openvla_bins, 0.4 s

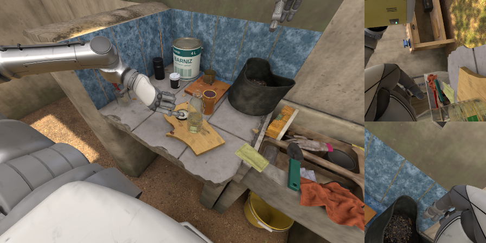R 258 -279 403, 0 67 74, 57 -61 55, 94, tips 9 -5 134, 24 103 137, 6 108 135, -11 108 131. L -25 -59 514, 81 13 58, -36 -67 65, 58, tips 10 -1 134, 16 -102 136, 7 -47 81, -11 -43 71. Camera 496, 0 -67 -74

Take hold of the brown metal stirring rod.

128 128 128 128 128 128 221 128 134 129 128 128 128 128 125 128 128 128 128 126 69 145 96 89 119 88 130 119 121 128 140 121 128 128 128 128 128 128
